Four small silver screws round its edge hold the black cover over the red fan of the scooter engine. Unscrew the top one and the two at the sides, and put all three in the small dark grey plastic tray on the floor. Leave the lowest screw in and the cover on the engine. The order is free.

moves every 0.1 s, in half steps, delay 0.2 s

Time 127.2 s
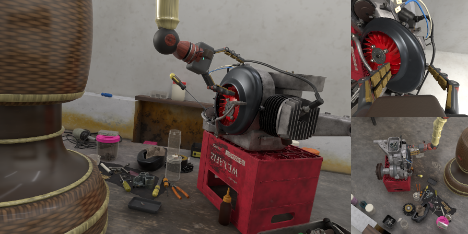C511 R555502475589532531526406523112e476377450

hold
R491504511
R487504519
R485496518
R489490504
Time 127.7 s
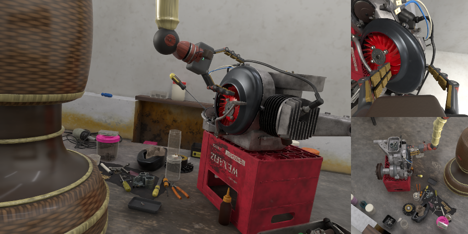C511 R554503477589533531526406522111e475377451

R501486483
R511488469
R511500475
R504508492
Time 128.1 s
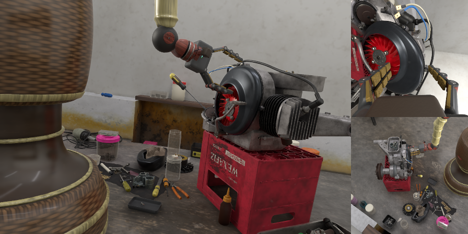C511 R554501475589534531527407523110e475375449

R499506509
R495506516
R494504515
hold
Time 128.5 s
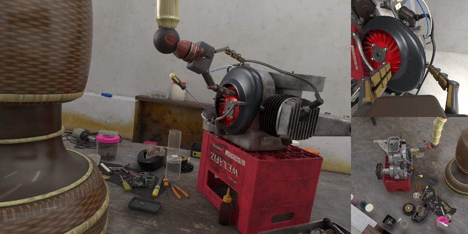C511 R555502475589532531526406523112e476377449

hold
hold
R491504511
R487504519
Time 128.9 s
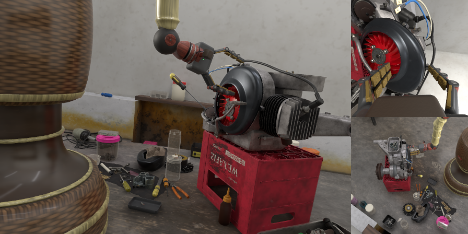C511 R555502476589533531526406523111e476377450

R486498515
R490490501
R501484483
R512488471
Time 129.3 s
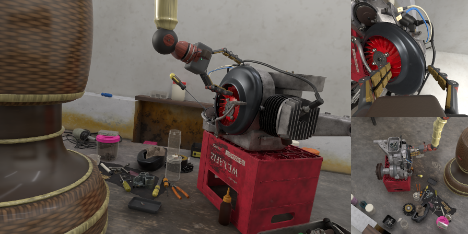C511 R553502478589534531527407523110e475376452

R509500476
R504508492
R498508507
R494506515
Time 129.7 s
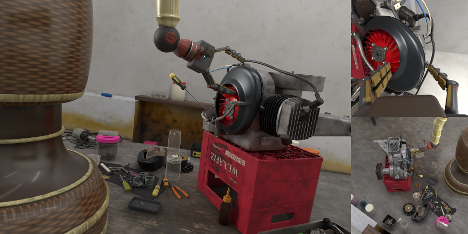C511 R555502474589533531527407523112e476376448

R492506515
R494504508
hold
hold
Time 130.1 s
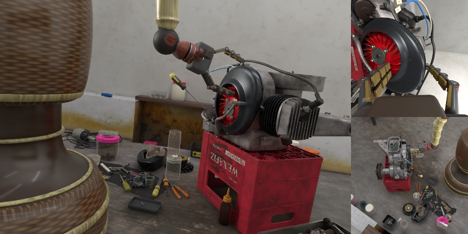C511 R555502475589532531526406523112e476377450

R491504511
R487504519
R486498515
R490488501
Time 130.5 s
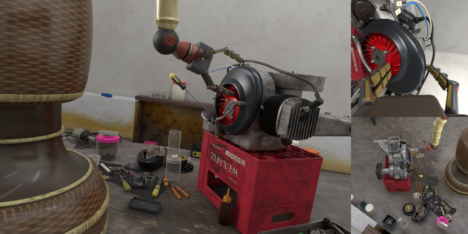C511 R554503477589533531526406523111e475377451

R501484483
R512488471
R511502475
R504508492
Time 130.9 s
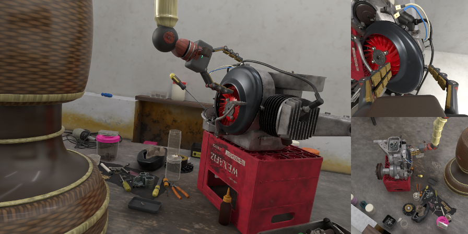C511 R554501475589534531527407523110e475375449

R496506508
R492506515
R494504513
hold
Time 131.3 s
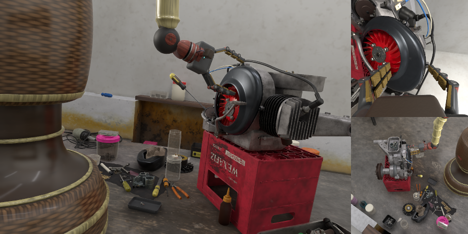C511 R555502475589533531526406523112e476376449

hold
hold
hold
R493504511
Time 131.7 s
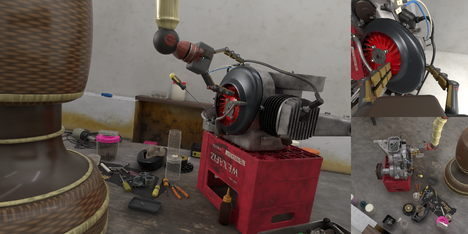C511 R554503476589533531526406523111e476377450

R489504518
R488496514
R492488501
R503482482
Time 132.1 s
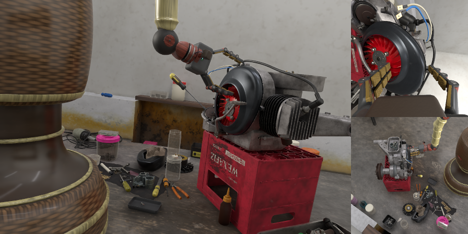C511 R553503478589534531527407523110e475377452

R509490470
R509500476
R504508494
R499508509
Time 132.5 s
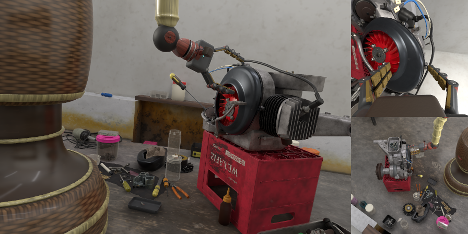C511 R555502474589534531527407523111e476375448

R494502515
R491502511
hold
hold
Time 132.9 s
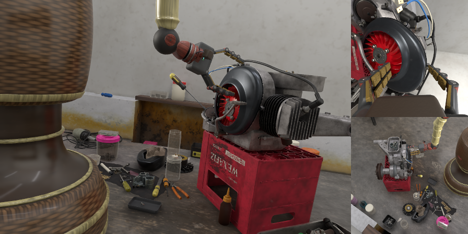C511 R554503475589533531527407523111e476377450

R498498501
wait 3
R496496499
R496494499
R496494499
R496494499
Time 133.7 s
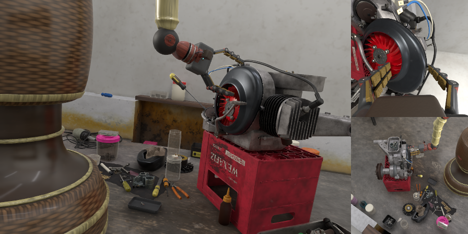C511 R554503475589533531527407523110e476376450

R496492499
R496490499
R495488497500502500500
R490486495503504501500
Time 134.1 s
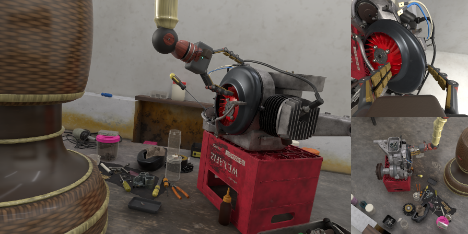C511 R553502475589534531527407523110e475375450

R478484490509510508500
R468484487513516513460
R471484488516520516460
R476488491518524517460
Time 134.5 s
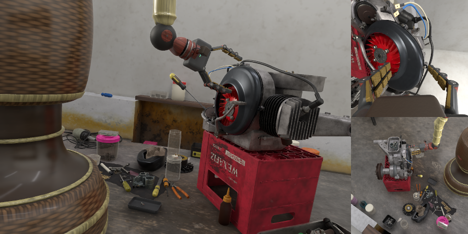C511 R550500474589536528532407518110e473370451

R481488494521526518500
R483490493521526518460
R485488494519524519460
R487486494519526519460
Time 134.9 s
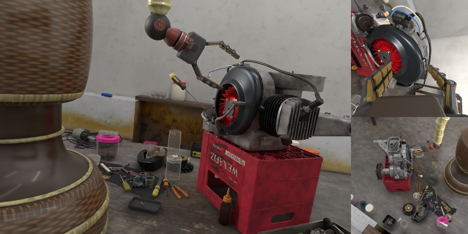C511 R545498472588545518546411498099e469363455

R496480499519526519460
R501480504520526521460
R506478504521524520460
R506478504521524518460
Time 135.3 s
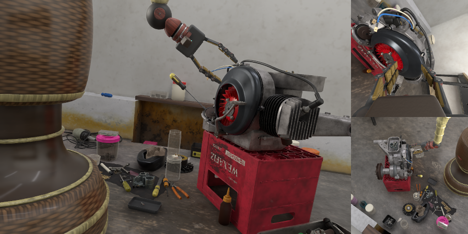C511 R543496471583555509556420476063e466353458

R506476504519526519468
R504478505519526519500
R506476504519524519500
R504478505520524521500
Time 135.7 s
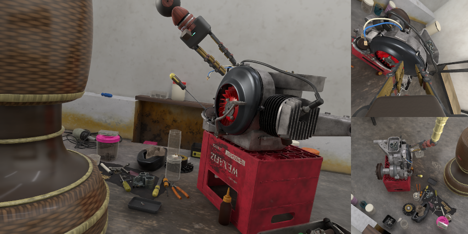C511 R545492472575566503559434454027e464345459

R506476504521526520500
R506478504521526518500
R506478504519526519500
R504478507519524519500
